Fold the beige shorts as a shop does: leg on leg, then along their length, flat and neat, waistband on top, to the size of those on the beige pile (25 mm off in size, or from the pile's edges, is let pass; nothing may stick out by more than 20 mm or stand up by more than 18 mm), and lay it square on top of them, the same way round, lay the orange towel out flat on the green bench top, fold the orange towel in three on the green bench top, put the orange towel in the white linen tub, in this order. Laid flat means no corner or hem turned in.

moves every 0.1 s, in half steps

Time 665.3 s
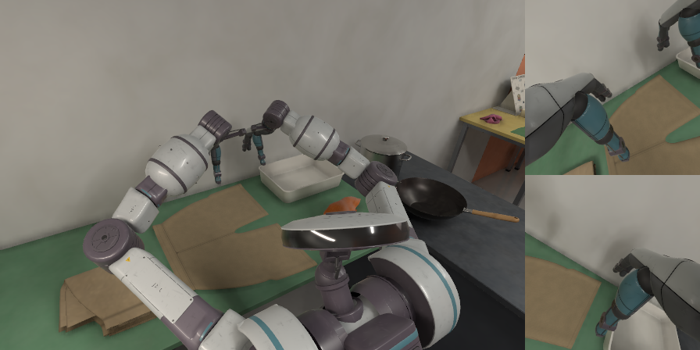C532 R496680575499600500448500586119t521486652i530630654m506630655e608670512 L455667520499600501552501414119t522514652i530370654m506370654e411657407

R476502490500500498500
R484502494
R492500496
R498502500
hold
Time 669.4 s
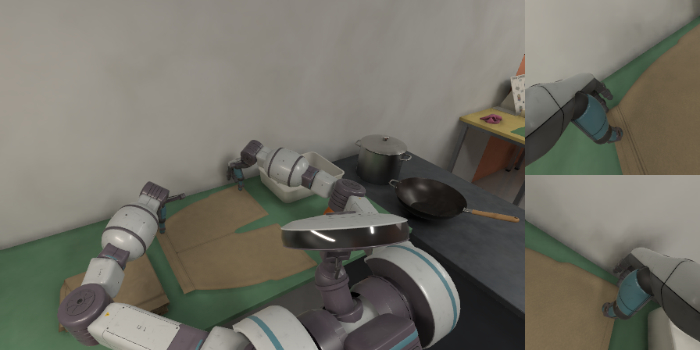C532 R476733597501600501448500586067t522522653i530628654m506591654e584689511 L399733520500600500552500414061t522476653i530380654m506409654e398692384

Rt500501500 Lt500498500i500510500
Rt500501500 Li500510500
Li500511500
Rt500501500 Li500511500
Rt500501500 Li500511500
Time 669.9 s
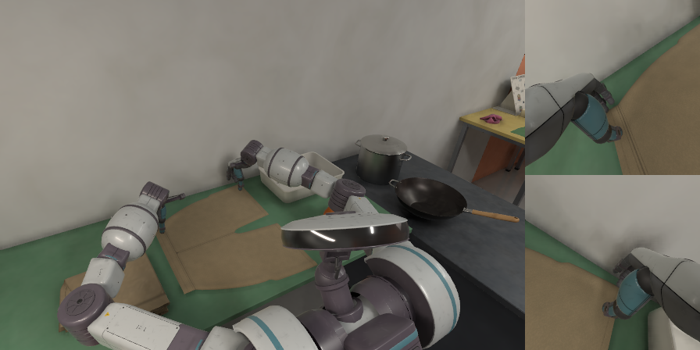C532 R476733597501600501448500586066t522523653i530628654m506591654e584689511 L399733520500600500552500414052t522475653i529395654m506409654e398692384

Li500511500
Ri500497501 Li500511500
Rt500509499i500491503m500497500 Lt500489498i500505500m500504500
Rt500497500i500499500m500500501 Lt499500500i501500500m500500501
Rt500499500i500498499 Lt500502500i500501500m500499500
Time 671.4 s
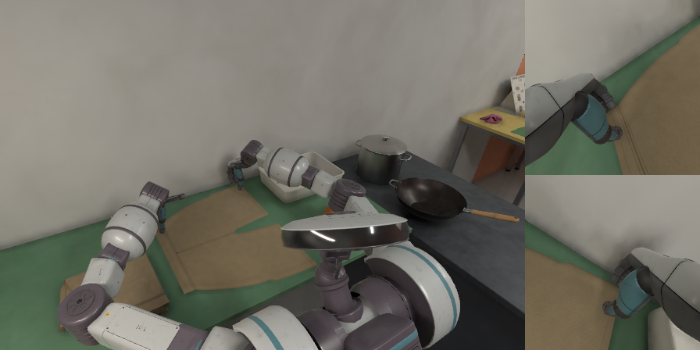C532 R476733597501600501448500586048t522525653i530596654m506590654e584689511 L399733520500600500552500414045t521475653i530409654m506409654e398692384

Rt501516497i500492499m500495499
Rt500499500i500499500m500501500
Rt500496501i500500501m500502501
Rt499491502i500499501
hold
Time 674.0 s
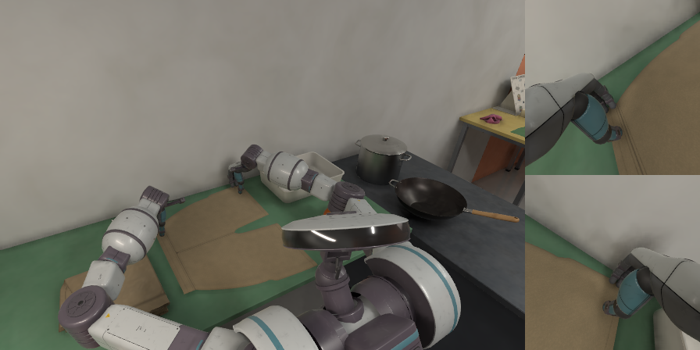C532 R476738598500600501448500586045t521525653i529591655m506590655e584692511 L398737520500600501552501414045t521475653i530410655m505410655e398693383

R498504502
L498508500
R498506502t500502500i500498500m500498500 L498506502t500497500i500502500m500502500
Rt500505499i500497499 Lt500494499i500504499
Rt500502500i500499500m500499500 Lt501487498i500508499m501504499
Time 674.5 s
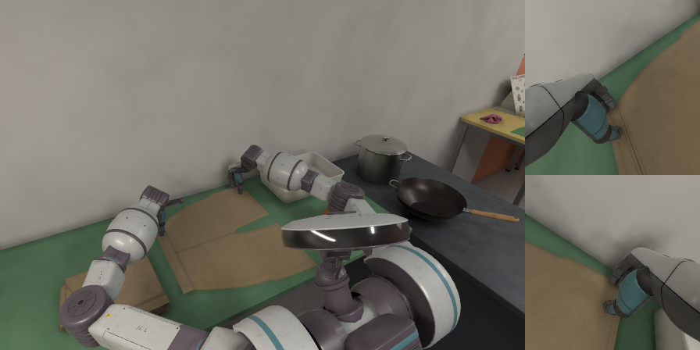C532 R476739598501600501448500586040t521528653i529588654m506589655e584692511 L398737521500600500552500414041t521473653i530412654m505411655e398693384

Ri500499500 Lt501483497i500511498m501506499
Rt500501500i500499500m500498500 Lt502480495i500513497m500507498
Rt500506499i500496499 Lt502481495i500513497m500508498
Rt501517497i500489498m500494499 Lt501490498i500507499m500505499
Rt502525493i500484496m500492497 Lt499500501i500502501m500502501
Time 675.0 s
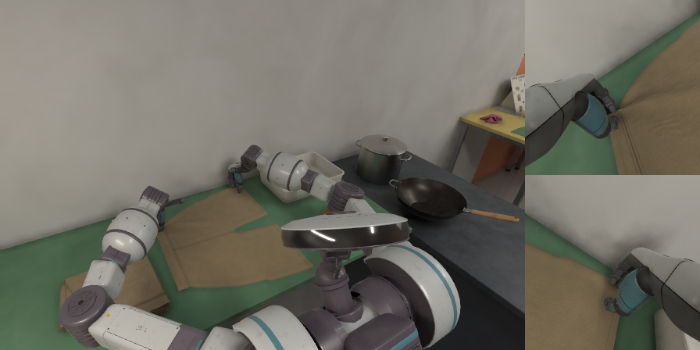C532 R476739598501600501448500586025t522538652i529582653m506585654e584692511 L398738521500600500552500414007t524451649i530426652m506421652e398694384

Rt503526492i500483496m500490497 Lt499505502i500499501
Rt502516495m500492498 Lt498507502i500498501
Rt498483506i500509504m500503503 Lt499505502m500501501
Rt498481507m500505503 Lt499505502i500497501m500500501
Rt499490504i500504502m500502501 Lt499505502i500497502
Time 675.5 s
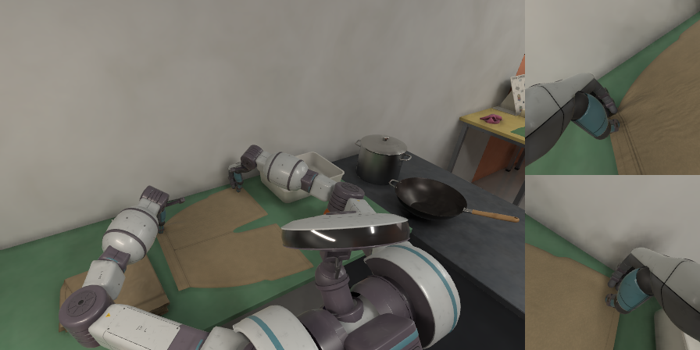C532 R476739598501600501448500586021t522539653i529580654m506582654e584692511 L398738521500600500552500414016t522459652i530424653m506422654e398693384

Rt499496501i500500501m500498500 Lt500500501i500498501
Rt500498500 Lt501491498i500504499m500502499
Rt499498501m500498501 Lt501486496i500508498m500505499
Lt501490497i500506498m500504499
Lt500498500i500502500m500501500
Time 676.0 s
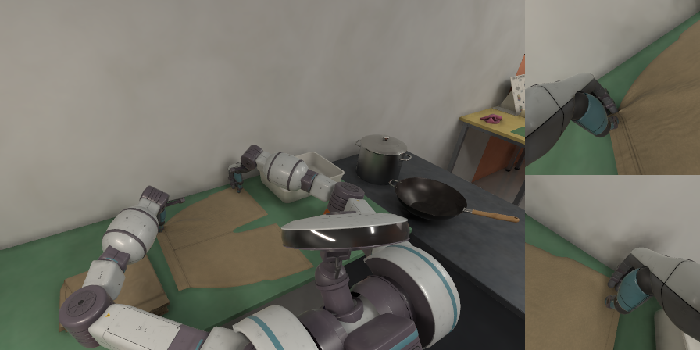C532 R476739598501600501448500586020t521538653i529578655m506578655e584692511 L398738521500600500552500414006t523452651i530427653m506425653e398693384

Lt499502501i500499500
Lt499504502i500498501m500499501
Lt499504502
Lt499504501i500498501
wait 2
Lt500502501
hold
R500500500t500498500i500501500m500501500 Lt500499500i500500501
R500498500t500495500i500505500m500505500 Lt500496499i500502500m500501500
R500496500t500498500i500501500m500501500 Lt501492498i500504499m500503500
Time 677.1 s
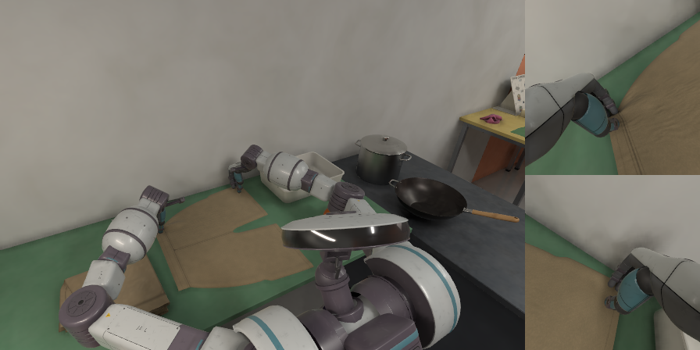C532 R476739598501600501448500586025t521535653i529581655m506581655e584692511 L398737520500600500552500414009t522456652i530427654m506425654e398693384

R498496500t500496500i500504500m500504500 Lt501485496i500509497m500505499
Rt500494500i500505500m500505500 Lt501484494i500511496m500506498
Rt500499500i500501500m500501500 Lt502481492i499514495m500507497
R500500502t500497500i500503500m500503500 Lt503476489i499518493m500509496
Rt501496500i500505500m500505500
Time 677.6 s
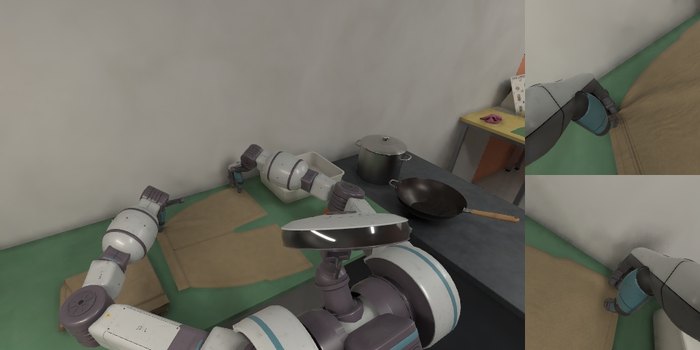C532 R476738598501600501448500586032t521532653i529584655m506584655e584692511 L398738521500600500552500414001t522450651i529428654m506429653e398693384

R500500500t500493500i500507500m500507500 Lt503476490
Lt503477490m501507497
Rt500497500 Lt503478491i500517494
Lt502479492i500516494m501506498
Lt502481493
Lt502476490i499518493m500507497
Lt503474489i499520492m500508496
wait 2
Lm501509497
R500504502
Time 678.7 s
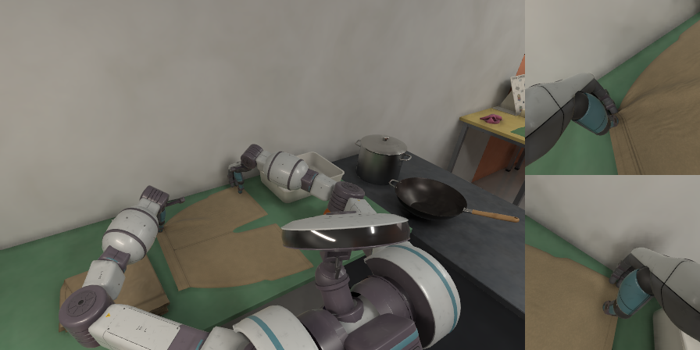C532 R476738598501600501448500586045t521525653i529591655m506591655e584691511 L398737521500600500552500414001t522450651i529428654m506429653e398693384

R500506502
R498508500 Lt503473488i500521492m500509496
R498508500
R500508500
R500508500
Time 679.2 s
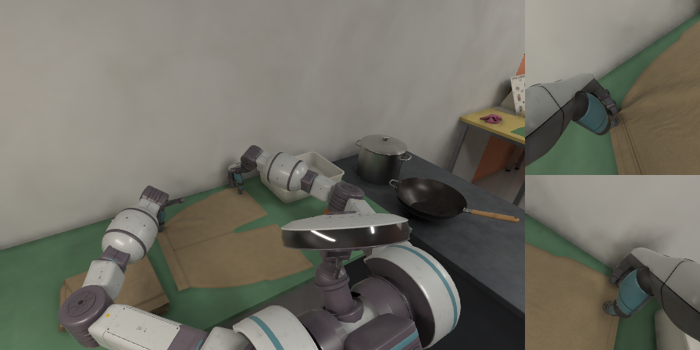C532 R476740598501600501448500586045t521525653i529591655m506590655e584692511 L398737520500600500552500414000t523451652i532429654m506431654e398693384

R500508500 Lt502472488
hold
R500508502 L500506500
Rm499500500 Li497521491m501509496
Ri501500499
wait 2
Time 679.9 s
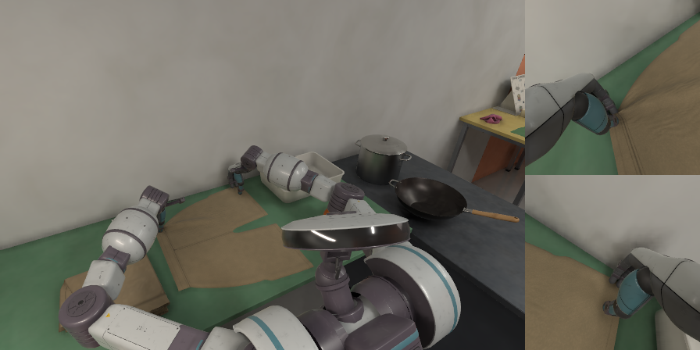C532 R476740598500600501448500586045t521525653i530591654m505590655e583692511 L398737520500600500552500414000t522450652i529428654m506431654e398693384

hold
Rt500502500m500498500
R500506500t500504500i500497501m501496500
Rt500505500m501495500
R500506502i500496500
Rt500505499
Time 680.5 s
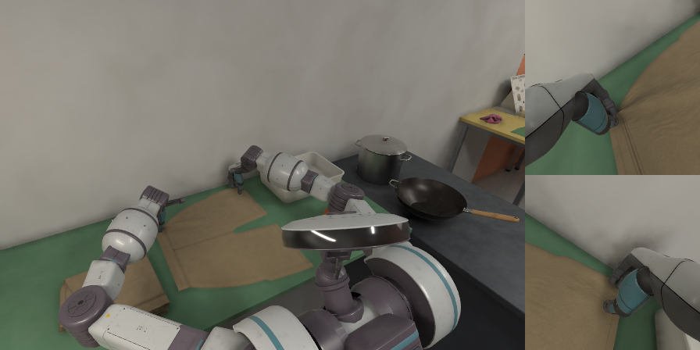C532 R476740598501600501448500586037t521529653i530587655m506586655e584692511 L398737520500600500552500414000t522450652i529428654m506431654e398693384

Rt501513497i499492498m500496498
Rt501518496i499490498m500494498
Rt501517496i499490498m500494498
Rt501518495i500489497m500493499
Rt501516495i500489497m500493499
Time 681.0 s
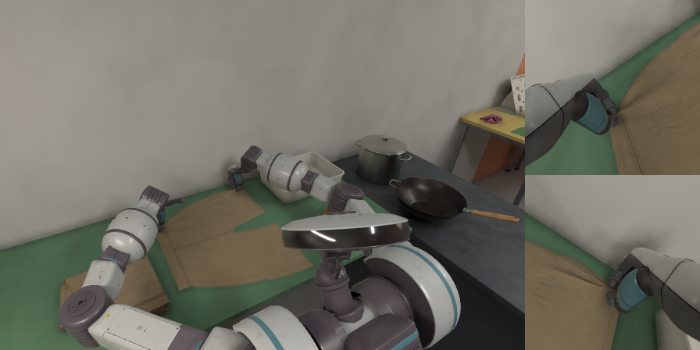C532 R476740598500600501448500586007t523549649i529575652m506578652e584693511 L398737520500600500552500414000t522450652i529428654m506431654e398693384

Rm500494499
Rt501512496i500491498m500494499
Rt501510497i500491498
Rt501513496i500489497m500495499
Rt501514495i500488496m500494499
Rt501516494i500486496m500494499
Rt501518493i499485495m500493498
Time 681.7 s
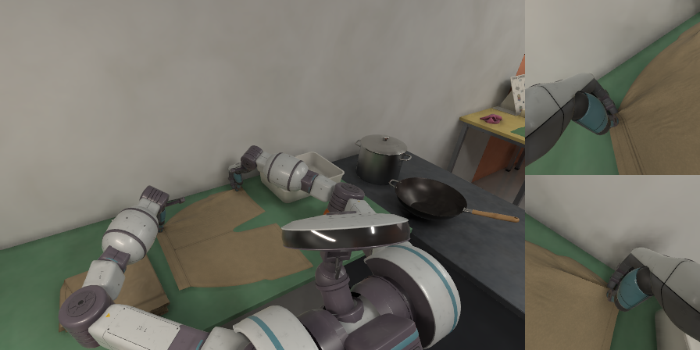C532 R476740598500600501448499586000t523552649i530573653m506572652e584692511 L398737520500600500552500414000t522450652i529428654m506431654e398693384

Ri499484495m500493498
Rt501520492i499483494m501492498
Rt502521491m501493497
Rt502522491i500482493m501492497
hold
Rt502523490
Ri499481493m500492497
hold
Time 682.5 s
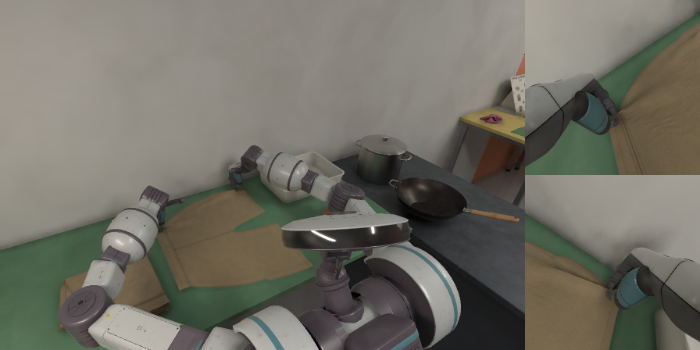C532 R476740598500600501448499586000t524553650i530572654m506566652e584692511 L398737520500600500552500414000t522450652i529428654m506431654e398693384

Rt501523490i499480492
Rm500494498
R500506500i499480492
R502498498t501523490 L500500498
R504486496t501524490i498479492m501495498 L500494498
R506476490 L502486496
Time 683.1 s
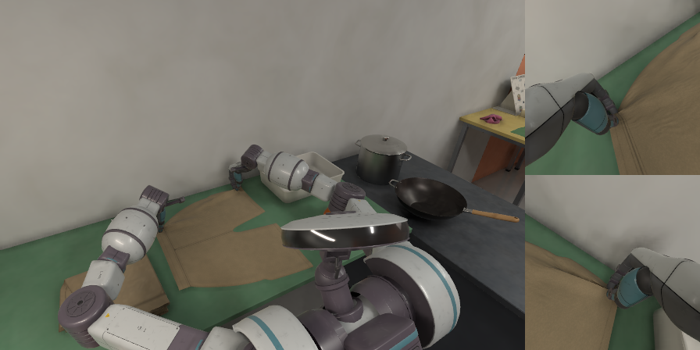C532 R476738597501600501448500586000t524554651i530572654m506564652e585692511 L398737520500600500552500414000t522450652i529428654m506431654e398693383

R508466486t502524489i499478491m501494497 L504480492
R510462482i500477491 L506478488
R512460480t502524489m500493497e524480504 L504478488
R512460476 L504478488
R514458474t502525489 L506478486
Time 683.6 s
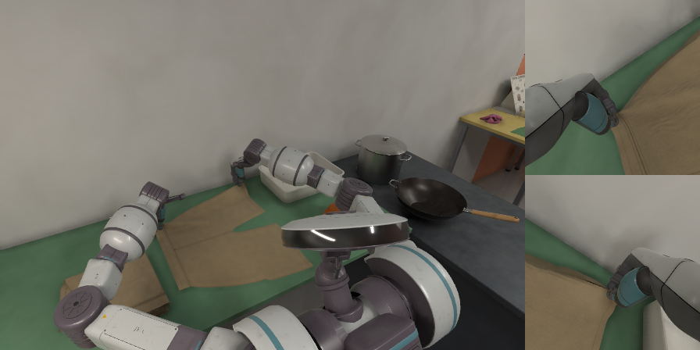C532 R479729593500600501448499586000t523554651i528572655m505564653e591688512 L400732518500600500552500414000t522450652i529428654m506431654e397691381

R516458472t502526488i501477490 L508478484
R518456470m501493496 L510476484
R519456466 L510474482
R523456464t501525488m501493497 L510476480e492484486
R523456462e532478503 L510476480
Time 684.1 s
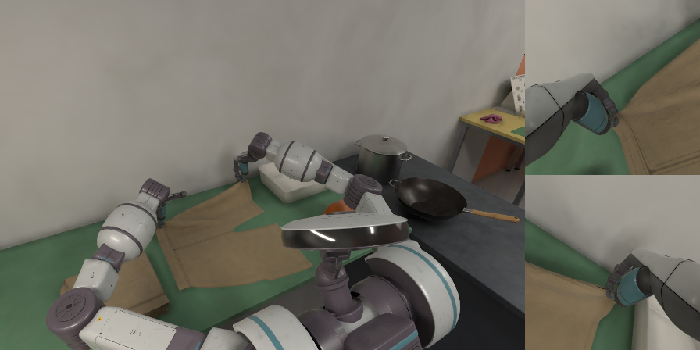C532 R484717584500600501448499586000t524555651i534571655m505563652e599685512 L402725513500600500552500414000t522450652i529428654m506431654e395689378

R525456460 L510474480
R523454458 L512474478
R525458458 L512476476
R525458456 L512476476
R527458456 L512478476
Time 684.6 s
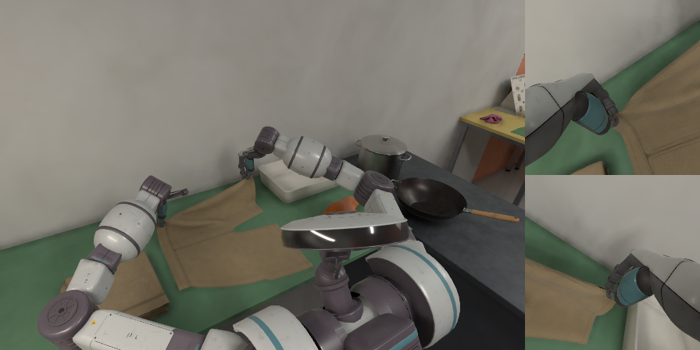C532 R490705572500600501448499586000t524555651i534571655m506563653e608681512 L406718507500600500552500414000t522450652i529428654m506431654e394686374

R527458454e534480497 L514478476
R527460454e534476497 L512478476
R527462454e530482496 L512478476
R527464456e528488496 L512482476
R527466454e524488496 L512482476
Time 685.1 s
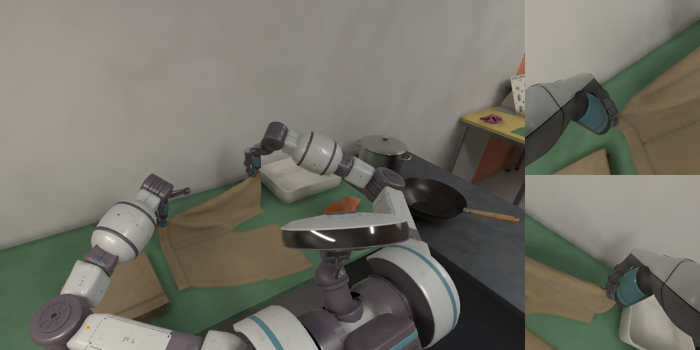C532 R497695561500600501448499586000t524555651i534571655m506563653e617676511 L409713500500600500552500414000t522450652i529428654m506431654e392684369

R527470454e524488496 L512482476
R527472456e528488494 L512482476
R525474458 L512486476
R525474460 L512486478
R523480460 L512490478
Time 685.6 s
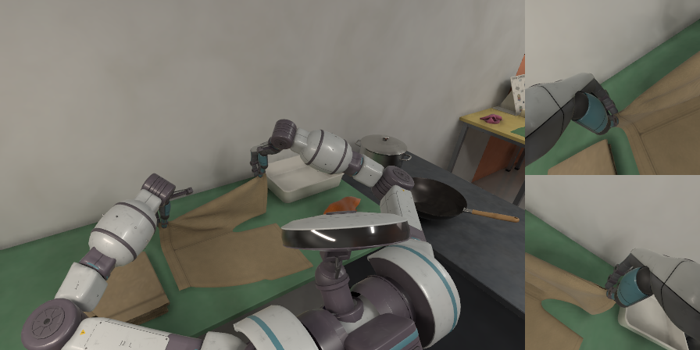C532 R503688550500600501448499586000t524555651i534571655m506563653e624674510 L412709495500600500552500414000t522450652i529428654m506431654e391682365

R523482462 L510490480
R521484464 L510492482
R519488468 L510494484
R516492472 L508496486
R510496484 L504498490
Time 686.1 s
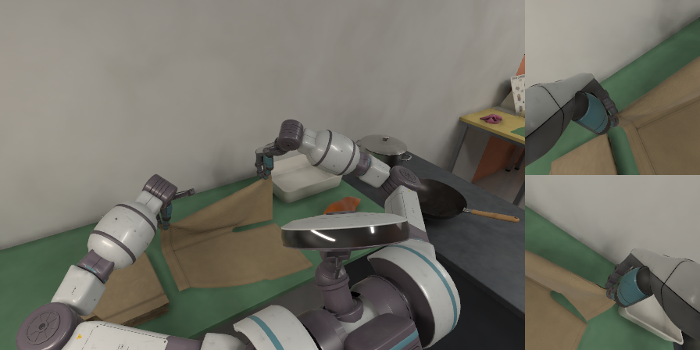C532 R509684541500600501448499586000t524555651i534571655m506563653e629673509 L415707490500600500552500414000t522450652i529428654m506431654e390682362

hold
hold
hold
hold
hold
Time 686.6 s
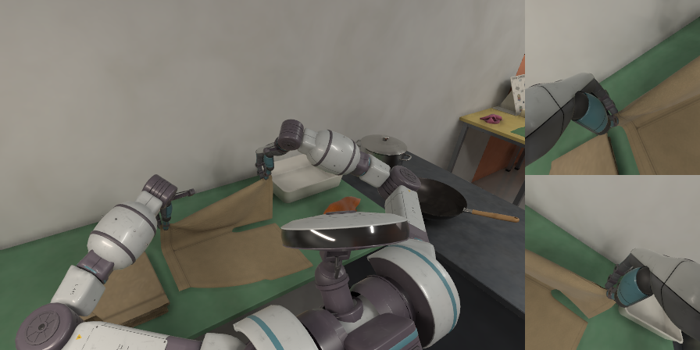C532 R509684541500600500448500586000t524555651i534571655m506563653e629673509 L415707490500600500552500414000t522450652i529428654m506431654e390682362

R500500500e502492500 L500500500e500492498
R500502500e504490498 Le500490498
Re506488496 L498502500e502488496
R500502500e506486494 Le502484494
Re506480494 Le504480492
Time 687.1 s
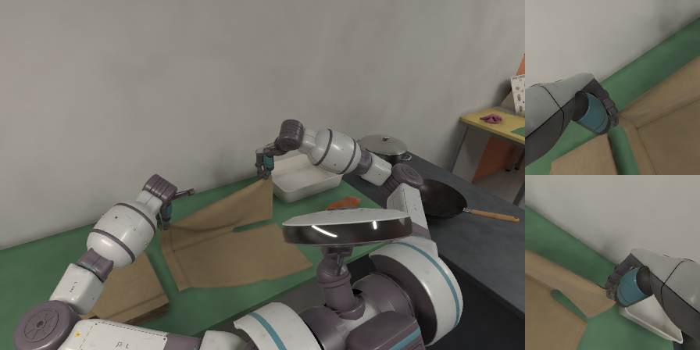C532 R509684541500600500448500586000t524555651i534571655m506563653e630670508 L415707490500600500552500414000t522450652i529428654m506431654e391679361

Re508480494 Le504478492
Re508476492 Le504476492
Re508476492 Le504476492
R500498500e508476492 L502500500e504476494
Re506480494 Le504478494
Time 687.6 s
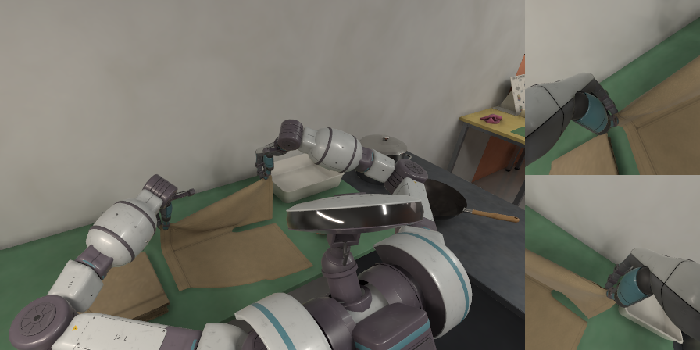C532 R509684541500600501448500586000t524555651i534571655m506563653e632664506 L415708490500600500552500414000t522450652i529428654m506431654e392673359

Re506484496 L500500498e502482494
R500498500e504486496 L498498498e502486496
hold
hold
R502502500
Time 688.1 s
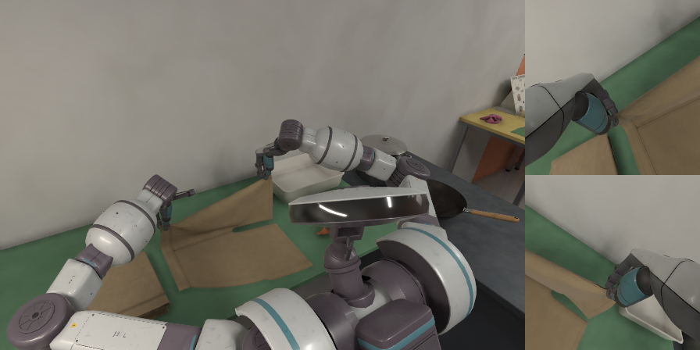C532 R509685540500600500448500586000t524555651i534571655m506563653e633662505 L415708490500600500552500414000t522450652i529428654m506431654e392670359

hold
hold
L500498500
hold
hold
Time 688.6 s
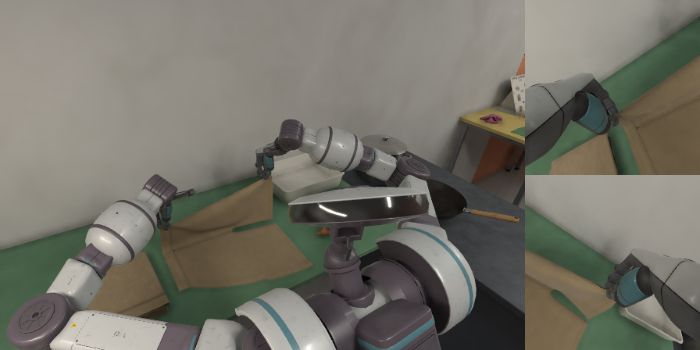C532 R509684541500600500448500586000t524555651i534571655m506563653e633662505 L415707490500600500552500414000t522450652i529428654m506431654e392670359

hold
hold
hold
hold
hold
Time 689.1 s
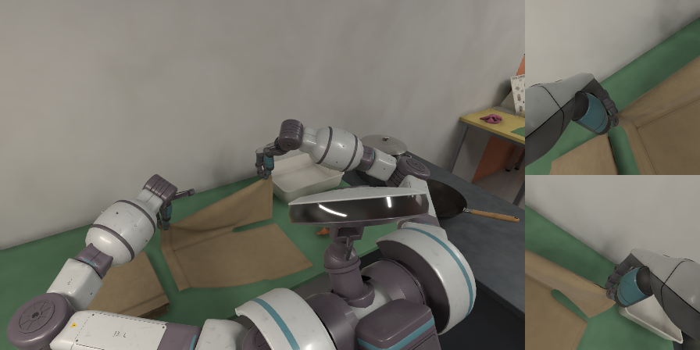C532 R509684541500600500448500586000t524555651i534571655m506563653e633662505 L415707490500600500552500414000t522450652i529428654m506431654e392670359

hold
hold
hold
hold
hold
hold
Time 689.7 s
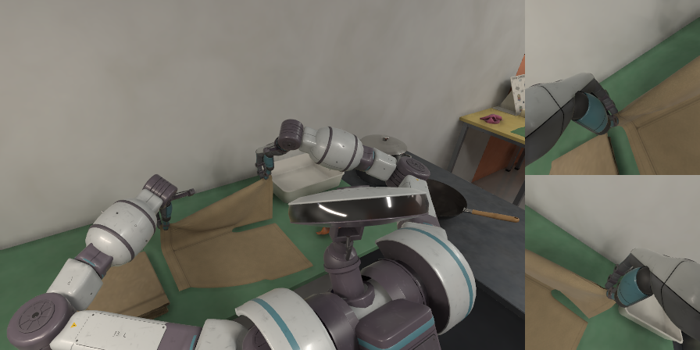C532 R509684541500600500448500586000t524555651i534571655m506563653e633662505 L415707490500600500552500414000t522450652i529428654m506431654e392670359

hold
hold
hold
hold
hold
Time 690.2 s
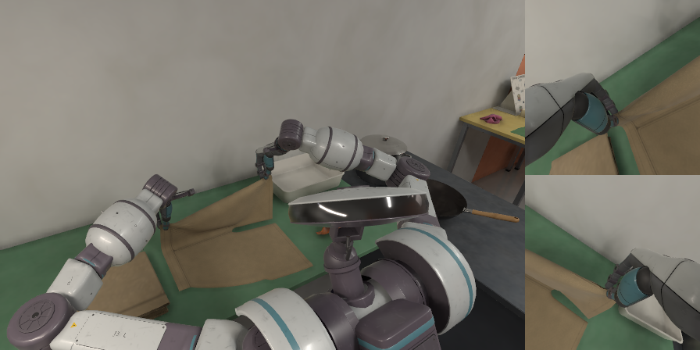C532 R509684541500600500448500586000t524555651i534571655m506563653e633662505 L415707490500600500552500414000t522450652i529428654m506431654e392670359

hold
R500500500 L500500500
R500502500 L500502500
Re502494498 Le500494498
Re504488498 Le502488498
Re504484496 Le502482496
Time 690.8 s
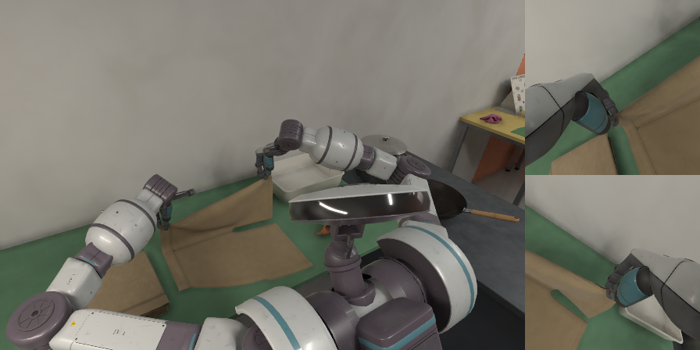C532 R509685541500600501448500586000t524555651i534571655m506563653e633660505 L415708490500600500552500414000t522450652i529428654m506431654e392669358

R500502500e504482494 L500502498e504482496
R500502500e506478494 Le504478494
Re506476494 Le504476496
Re506478494 Le504478496
Re504478494 L500502500e506478496
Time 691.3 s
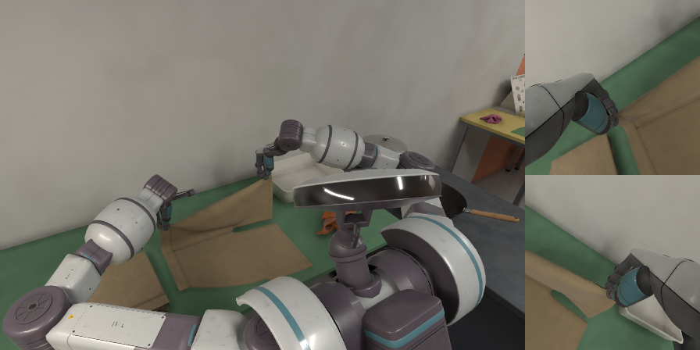C532 R509685541500600501448500586000t524555651i534571655m506563653e634655504 L415708490500600500552500414000t522450652i529428654m506431654e393663357

Re504474492 Le506474496
Re506470492 Le506470496
R500500500e506470492 L500500498e506470496
Re504472492 Le506474496
R500498500e502476494 L500498500e506476498
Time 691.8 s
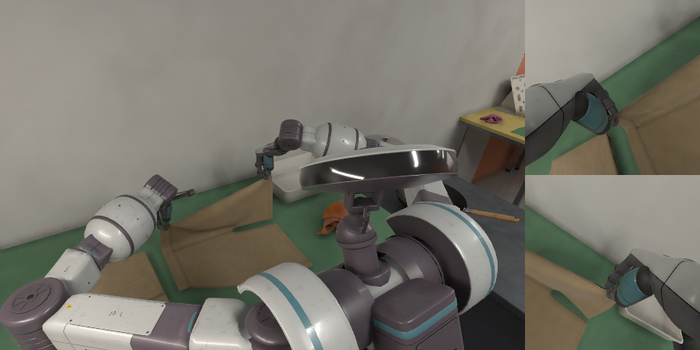C532 R509685541501600501448500586000t524555651i534571655m506563653e636647502 L415708490500600500552500414000t522450652i529428654m506431654e395656356

R500498500e502484496 Le504482498
Re500486498 L500498500
hold
hold
hold
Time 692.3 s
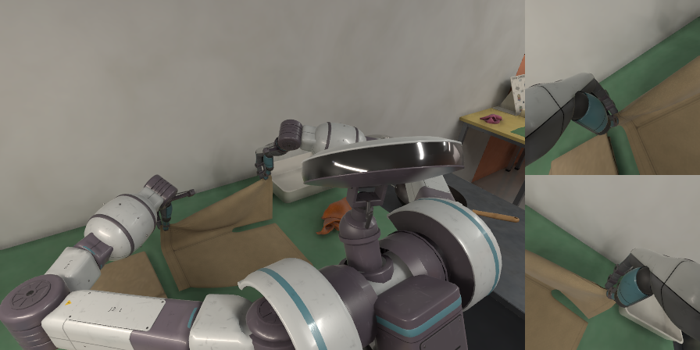C532 R509685541501600500448500586000t524555651i534571655m506563653e636645501 L415708490500600500551500414000t522450652i529428654m506431654e395653356

hold
hold
hold
hold
hold
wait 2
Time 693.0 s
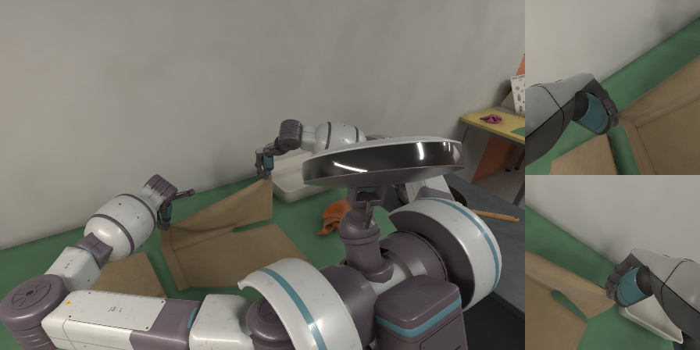C532 R509684541500600501448500586000t524555651i534571655m506563653e636645501 L415707490500600500552500414000t522450652i529428654m506431654e395653356

hold
hold
R506502490 L504500494
R512504480 L506502488
R516508472 L508504484
R516508470 L510504482
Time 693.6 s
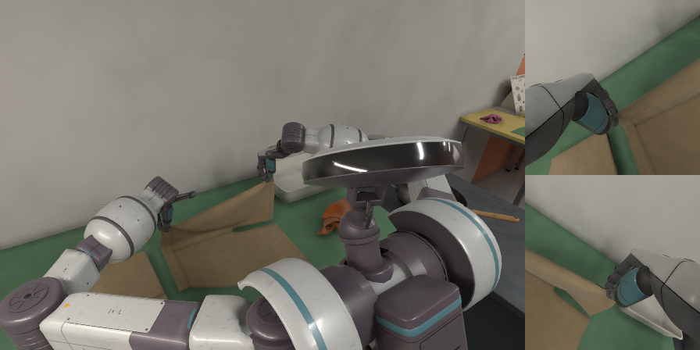C532 R511686536500600501448500586000t524555651i534571655m506563653e638645500 L417708487500600500552500414000t522450652i529428654m506431654e395654355

R517512468 L510506480
R519514468502500500500 L510506480
R519518466 L510506480502500502500
R521518464 L512508480
R521520462502500502500 L512510478502500500500
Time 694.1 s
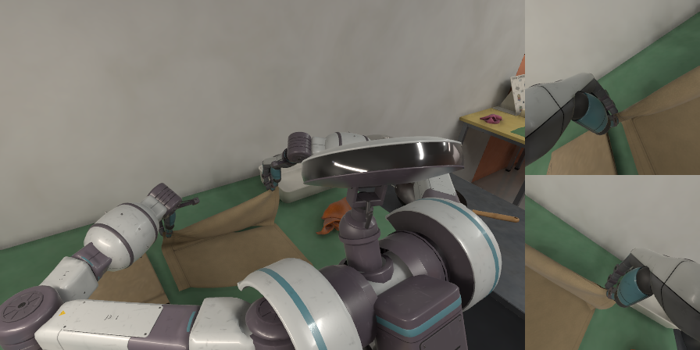C532 R516690528500600502448499586000t524555651i534571655m506563653e644647498 L419710483499600501551502414000t522450652i529428654m506431654e395655350

R521522462e526502488 L512512476502500500500
R523526460502500502500 L512512476504500502500
R523524460502500502500 L512512476
R523528458502500502500 L512514476504500502500
R523528460504500502500 L512514476504498502500e498500478
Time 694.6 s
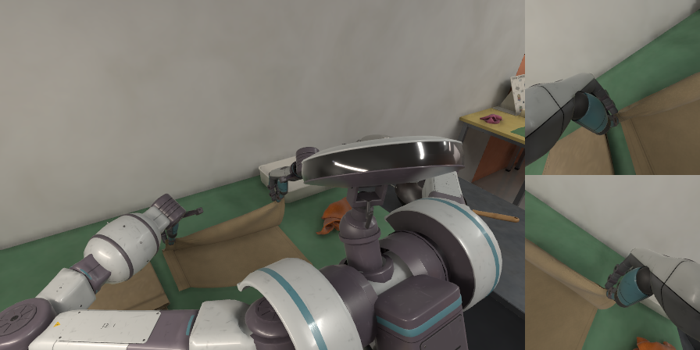C532 R522697517498600505449494586000t524555651i534571655m506563653e652650494 L423714476497600505551505414000t522450652i529428654m506431654e394657344

R523530460504500502500 L514514476504500504500
R523530460506500504500 L514514476506500504500
R523534458506500504500 L514518474506500504500
R523532458506500504500 L512518476506500504500
R523532460506500504500 L514516476506500504500
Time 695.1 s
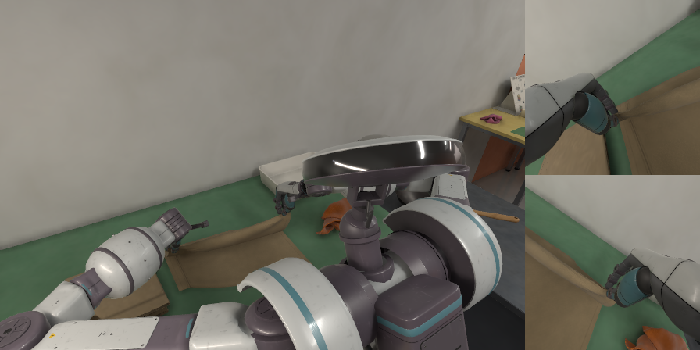C532 R527704508494599510449488585000t524555651i534571655m506563653e659653490 L426717471494599510551511415000t522450652i529428654m506431654e394658338

R523536462508500504500e524510484 L512518476508500504500
R523536462508500504500 L512518476510500504500
R521536462508500504500 L512518476510500506500
R521536462510500506500 L512518478510500506500
R521536464510500506500 L512518478510500506500
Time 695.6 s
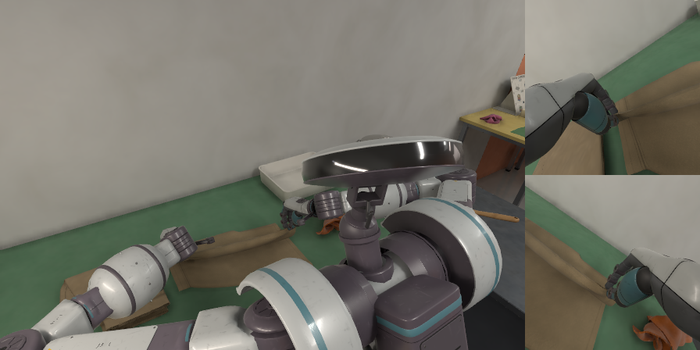C532 R533715497489598519450478584000t524555651i534570655m506563653e666658485 L429722465489598519550522416000t522450652i529428654m506431654e395662331

R519536466512500506500 L510518480510500506500e502508478
R517536468512500506500 L510518480512500508500e502508478
R518536470512500508500 L508518482514500508500
R516534470514500508500 L510518480514500508500
R516534472516500508500 L510518482514498508500
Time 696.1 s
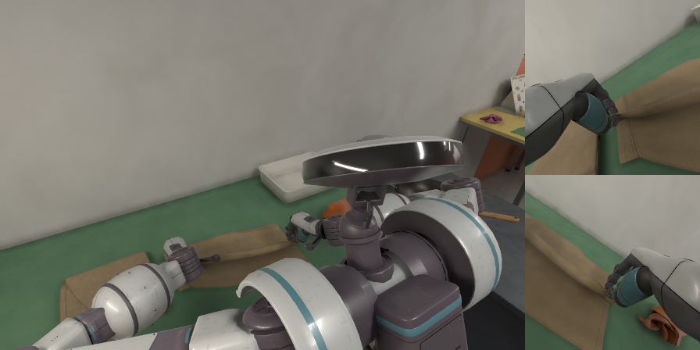C532 R537724490483594530452465580000t524555651i534570655m506563653e670664480 L432727460482594530548534420000t522450652i529428655m506431654e396665325

R514534476516500510500 L510518484516498510500
R514534478516500510500e510522482 L508518486518500510500
R512530478516500510500 L506516486518500510500
R510528480518500510500 L506516486518500510500
R510530484518500510500 L506518488518500512500
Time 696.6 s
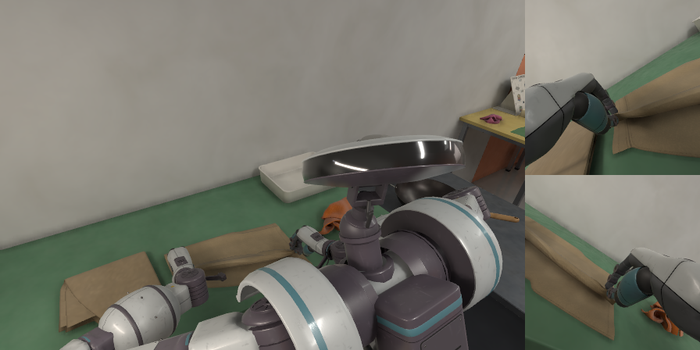C532 R540731485475587543455451575000t524555651i534570655m506563653e673671476 L434730457475587542545549426000t522450652i529428655m506431654e398671319

R508528488520500512500 L504516490520500512500
R506524490520500512500 L504514492520500512500
R502514492 L502510494512500508500
R502506498504500502500
R500500500
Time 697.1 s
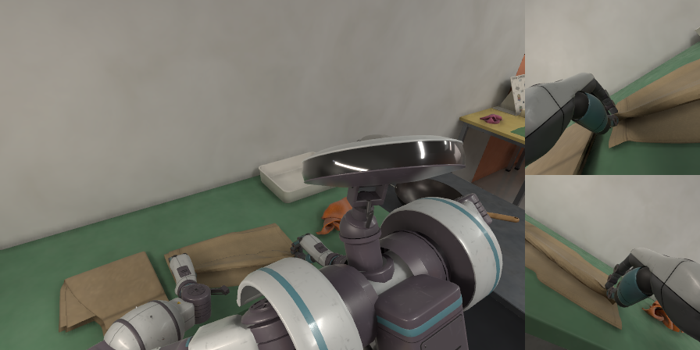C532 R541735483469579553459438567000t524555651i534570655m506563653e674676473 L434733456468579552541561432000t522450652i529428655m506431654e400676317

L500500502
hold
hold
hold
R502498500
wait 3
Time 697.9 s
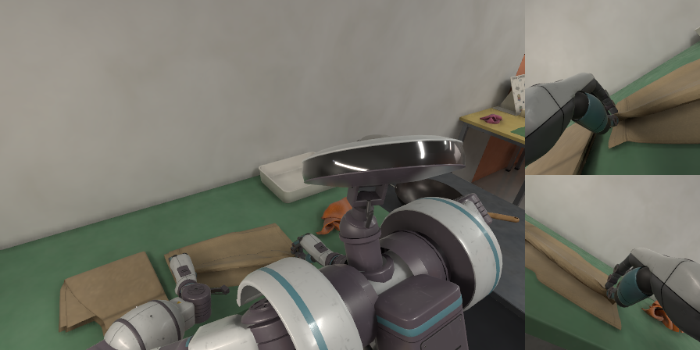C532 R541735483469579553459439568000t524555651i534570655m506563653e674676473 L434733456468579552541561432000t522450652i529428655m506431654e400676317

R494488512488500492500 L494492508488500492500e492480512
R486472526474500484500 L490484516474500484500e484462524
R479460538466500479500 L486478524466500481500
R477458542466500479500e481446536 L486478526466500479500
R475452548466500479500e475446538 L484474530466500479500
